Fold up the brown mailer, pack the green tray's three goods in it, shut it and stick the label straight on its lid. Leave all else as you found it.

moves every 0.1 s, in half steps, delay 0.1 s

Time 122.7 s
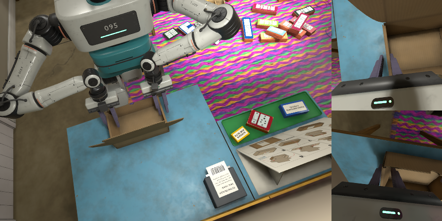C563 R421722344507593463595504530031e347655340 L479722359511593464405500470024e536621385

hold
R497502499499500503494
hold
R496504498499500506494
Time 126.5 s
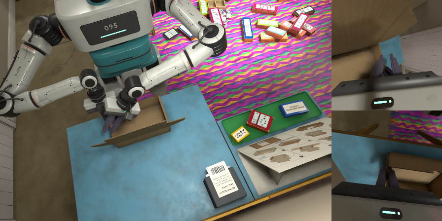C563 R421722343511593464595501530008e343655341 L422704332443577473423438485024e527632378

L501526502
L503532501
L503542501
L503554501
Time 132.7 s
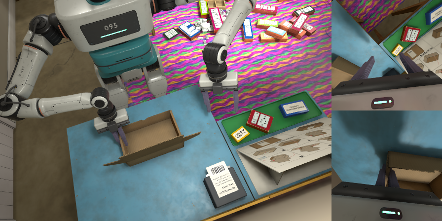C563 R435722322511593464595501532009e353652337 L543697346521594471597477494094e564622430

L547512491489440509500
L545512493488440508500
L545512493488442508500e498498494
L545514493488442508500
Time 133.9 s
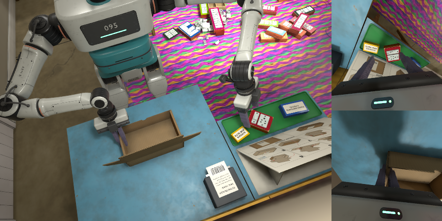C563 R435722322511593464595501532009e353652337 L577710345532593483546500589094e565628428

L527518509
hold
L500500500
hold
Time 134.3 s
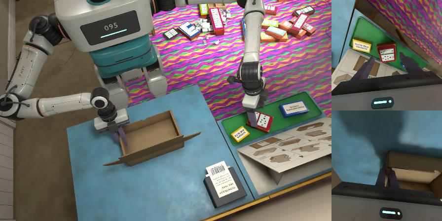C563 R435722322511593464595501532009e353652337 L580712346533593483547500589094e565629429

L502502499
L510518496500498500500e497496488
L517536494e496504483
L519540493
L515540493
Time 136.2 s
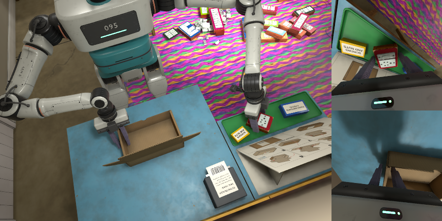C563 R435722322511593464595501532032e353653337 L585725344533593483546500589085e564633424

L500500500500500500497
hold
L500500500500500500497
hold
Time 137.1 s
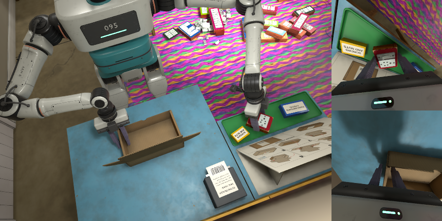C563 R435722322511593464595501532032e353652337 L585725344533593483546500589075e564633424

R498470501503500498500 L500500500500500500496
R498438504508500497500 L500500500500500500508
R496412505511502495500
R495400503513504491500 L500496500
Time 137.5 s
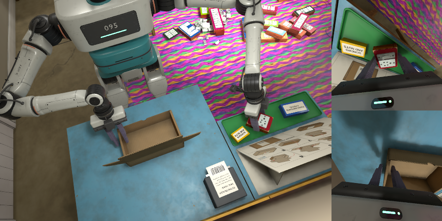C563 R434710322513594469595497532032e351647337 L585725344533593483546500589075e564633424

R486416497519512488500 L500474500
R479440490524524482500 L497448499
R471456481528536477500 L481434500
R465460475532542475500 L459432503
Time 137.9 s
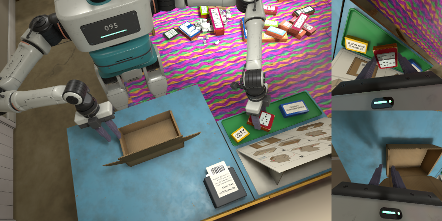C563 R430695320522596482597480513032e341642340 L583716344533593483546500589075e565630427

R461460473535544473500 L431434504500506500500e499470510
R460458471535546473500 L407440503500514500500
R463458472535546473500 L387458501500528500500
R469460470533544474500 L377476500501544502500
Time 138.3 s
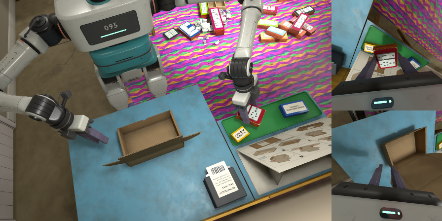C563 R421684313540591499586461467032e330641347 L560703344530593477560500580075e564625429

R486464466536542482500 L372486501501550502500
R507470462542540487500 L372490501501552502500e493486485
R530476457545540493500 L371492499501554502500e490482478
R541480452547540496500 L370492498501552502500e488486467
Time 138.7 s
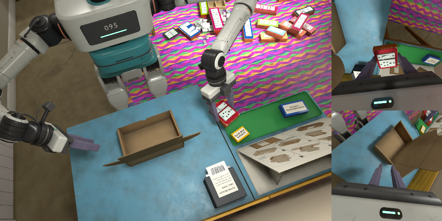C563 R423678306549586512570469436032e334641344 L536701344521593469583500555075e563622426

R546482454548538498500 L371492492500542500500e480482446
R547482451548538498500 L372496482498532501500e468482428
R544480450548538498500 L376500470499518503500e451482408
R543484456544536498500 L381504462501506502500e436484396
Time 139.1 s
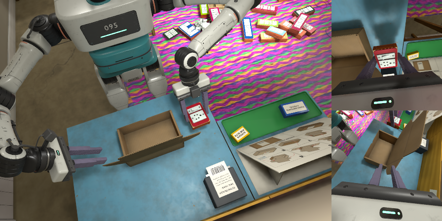C563 R434673294558576530544502410032e352640336 L505700339512593465594500533075e556618410

R543496468534528497500 L384504456e424488397
R543512482523520499500 L384504456e418494405
R545530500512512500500 L384504456e412500414
R546544516504506500500 L385504457e407502424
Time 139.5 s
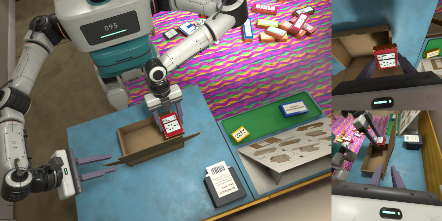C563 R443676292562571534533516407032e364640333 L482701330512593465594500533075e537617388

R545550521 L388504458498502501500
R543550522 L393504459
R542546521 L416502468
R535540518 L443502477
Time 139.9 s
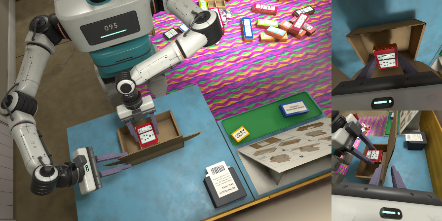C563 R452687296562571534532516407032e366647333 L460702322512593465594500533075e517619376

R521524510 L472500489
hold
L500498500
hold
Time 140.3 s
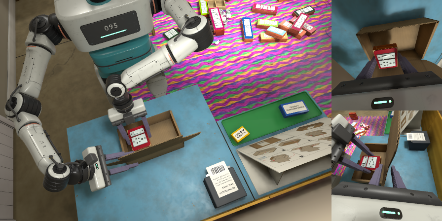C563 R455690298562571534532516407032e366648334 L456702321512593465595500533075e514620374

R498500501500500500497 L502504499
R500500500500500500496 L502526496
R500500500 L503552493
R500500500500500500497 L503570493
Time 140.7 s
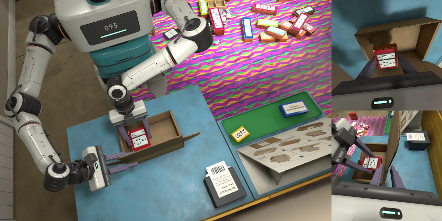C563 R455690298562571534532516407028e366649334 L456708320512593465595500532075e514623373

L503574493
R501500502500500500497 L500560496e491528494
L500544496
R500500500500500500497 L501532497
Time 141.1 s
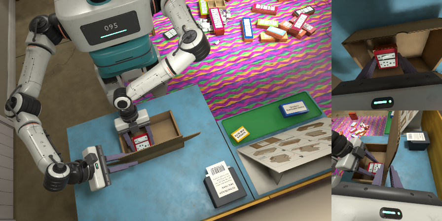C563 R455690298562571534532516407022e366649334 L457722319512593465595500532075e512630372

L500524500
R500500500500500500497 L501512502
hold
R500498500500500500497 L500498500
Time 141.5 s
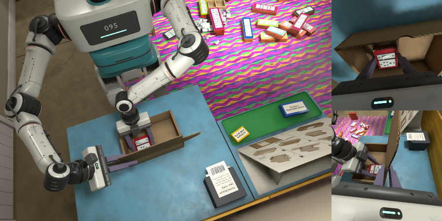C563 R455690298562571533532516407016e366649334 L457725319512593465595500532075e511632371

hold
R500500500500500500497
hold
R500500500500500500497
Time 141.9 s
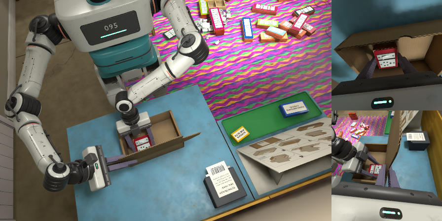C563 R455690298562571533532516407010e366648334 L457725319512593465595500532075e511632371

L500500500500500500512
R500502500500500500497
hold
hold
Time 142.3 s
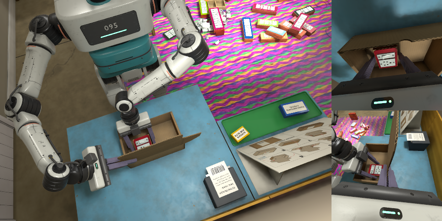C563 R455689298562571533532516407002e366648334 L457725319512593465595500533087e511632371

hold
hold
R498502501500500500508 L500488500
L500468500
L500448500
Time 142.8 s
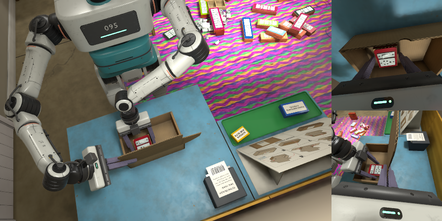C563 R455689298563571533532516406002e366648334 L457721318512593464595501532087e512630372

L499436503
L498422504
L499410506
L520426513
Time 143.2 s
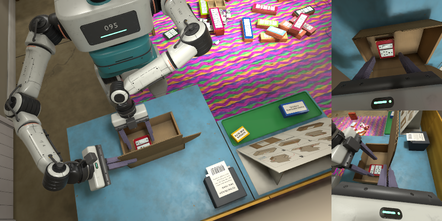C563 R455689298563571533532516406003e366648334 L457702320511593464595501532087e514621374

R500502500500500500508 L559464522e554468529
L592492532
L610500539
L617500542
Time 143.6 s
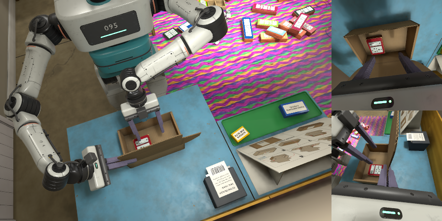C563 R455689298562571533532516407003e366648334 L474700326511593464595501532087e531617383

L618500543
L617498542e588498586
L619498540e578500592
L619500540502496499500e573510598
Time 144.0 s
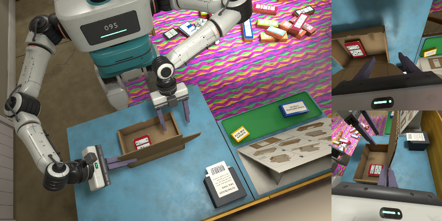C563 R455689298563571533532516406003e366648334 L500699336511593464595501532087e551617403

L622500538502490499500e561516599
L623502533502480499500e548520590
L624504523502466499500e534520571
L628508518502452499500e521516551
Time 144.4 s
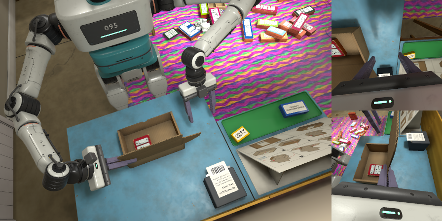C563 R455689298563571533532516406003e366648334 L527700343516593467589501546087e562621423

L629508512502444499500e513508539
L628508511501442497500
L626508512501440497500
L627508513502440499500
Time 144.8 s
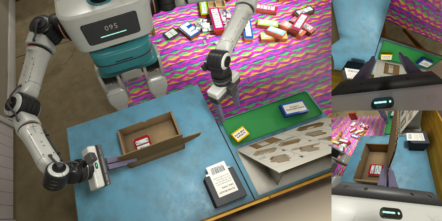C563 R455689298563571533532516406003e366649334 L555701346529593478561500579087e564624429

L626508512500442500500e501502502
L625508513499442498500
L624506511501442497500
L623508514501442497500
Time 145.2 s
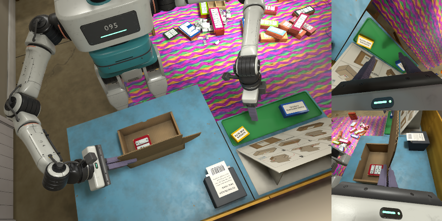C563 R455689298563571533532516406003e366649334 L583703349535593493520500598087e564625428

L622508512501442497500
L618516514499450498500
L609530518499466498500
L591536520499482498500
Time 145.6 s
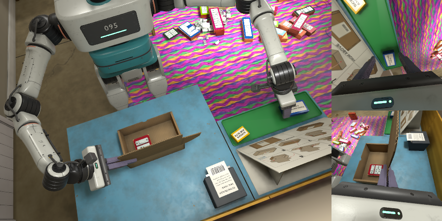C563 R455689298562571533532516406003e366648334 L609707354536593507483500599087e562629419

L566534515499494498500
L539524508
L515510502
hold
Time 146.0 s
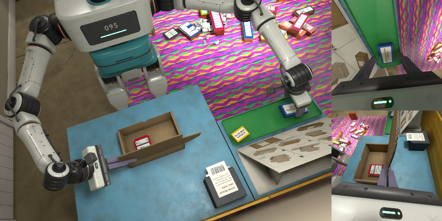C563 R455689298562571533532516406003e366648334 L619712356536593507480500598087e562633417

hold
hold
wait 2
L499502498
hold
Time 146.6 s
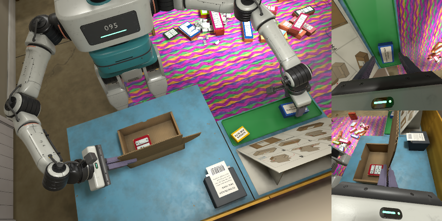C563 R455689298563571533532516406003e366648334 L619712356536593507480500598087e562633417

hold
hold
L511518502502500499497
L521538503
L521544503500500500500
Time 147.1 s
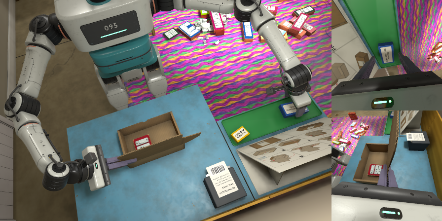C563 R455689298563571533532516406003e366648334 L620715356536593508480500598087e561636415

L515538502
L511536502500500500497
L510534501
L507520500
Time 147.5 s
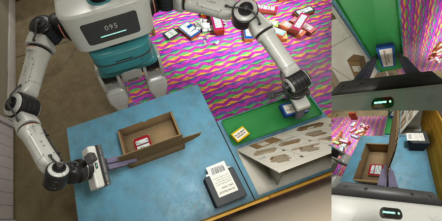C563 R455689298563571533532516406003e366648334 L624724357536593508480499598082e559641412

L502506499
hold
hold
hold
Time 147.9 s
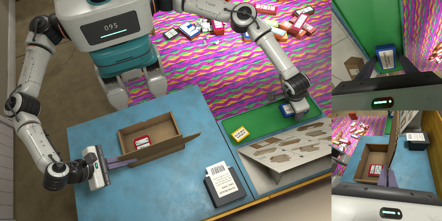C563 R455689298563571533532516406003e366648334 L624725357536593508480499598082e559641411

hold
L501500502
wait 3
L500500500500500500497
L500500500500500500496
hold
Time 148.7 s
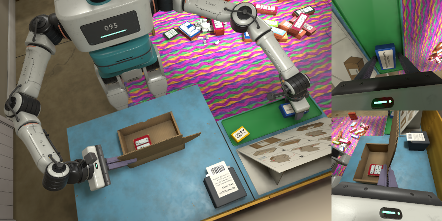C563 R455689298563571533532516406003e366648334 L624725357536593508480500598078e559641412

hold
L500500500500500500497
hold
L500500500500500500497
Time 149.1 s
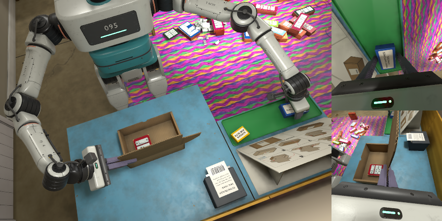C563 R455689298563571533532516406003e366648334 L624725357536593508480500598075e559641412

hold
L500500500500500500497
hold
L500500500500500500497
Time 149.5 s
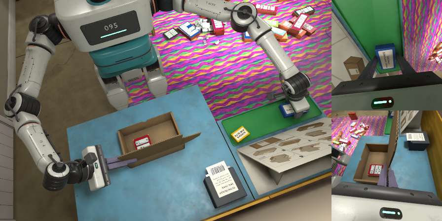C563 R455689298563571533532516406003e366648334 L624725357536593508480500598069e559641412

hold
L500500500500500500497
hold
L500500500500500500497
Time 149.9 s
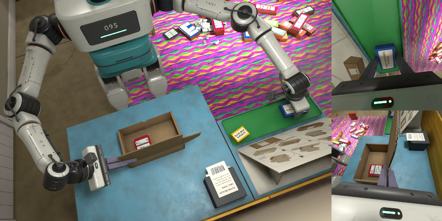C563 R455689298563571533532516406003e366648334 L624725357536593508480500598063e559641412

hold
L500500500500500500497
hold
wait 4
L500486500
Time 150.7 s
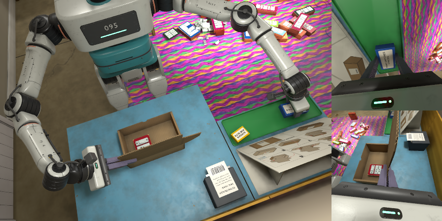C563 R455689298563571533532516406003e366648334 L624725357536593508480500598059e559641412

L499460498
Re498500501 L490440499e509458518
L469432501
L443434501500504500500
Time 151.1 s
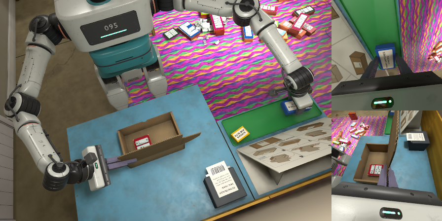C563 R455689298562571533532516407003e366648334 L621714357537593507480500598059e561633416

L415438500500512500500
L395452496501524502500
L382472490501540502500
L376488484501552502500
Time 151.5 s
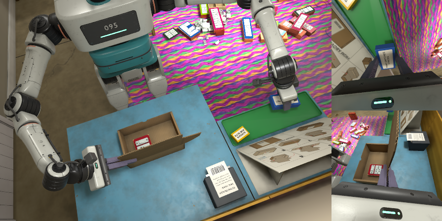C563 R455689298562571533532516406003e366648334 L596703356538593498504500600059e565627429

L372492482501556502500
L371494480501556502500e502492518
L369496481501558502500e500492507
L369494481499558503500e498490501
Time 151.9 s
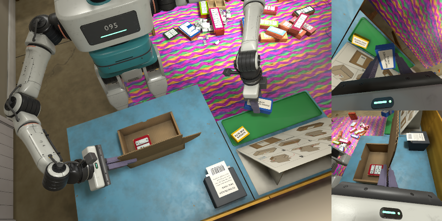C563 R455689298562571533532516406003e366648334 L571702352535593485541500591059e566625434

L369494481499558503500
L368496483501558502500
L368496483501558502500
L368496483501558502500
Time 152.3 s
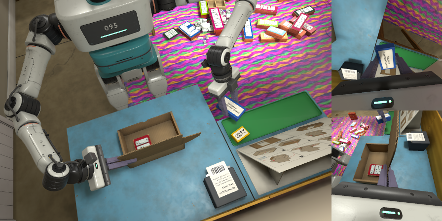C563 R455689298562571533532516406003e366648334 L543700349525593472576500566059e565624431

L368496483501556502500e484480453
L370496479501546502500e475474435
L375500471499532503500e464478418
L376506463499520503500
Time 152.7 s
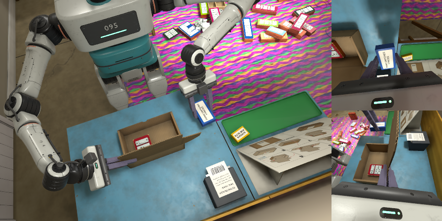C563 R455689298563571533532516406003e366648334 L514700344514593465593500536059e559619416

L381506455
L385508455
L388508455e418494405
L404506462e424494425
